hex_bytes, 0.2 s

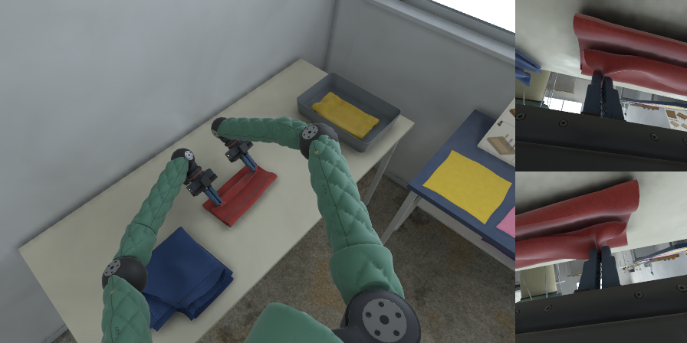R -23 1165 869, 61 62 -50, 64 0 77, 4. L -161 1162 705, 60 62 -50, 64 0 77, 4. Base. Camera 1219, 0 81 59, 100 1 0

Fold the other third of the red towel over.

80980A8038017F27FDFFF8077F7802800800800F21800800800
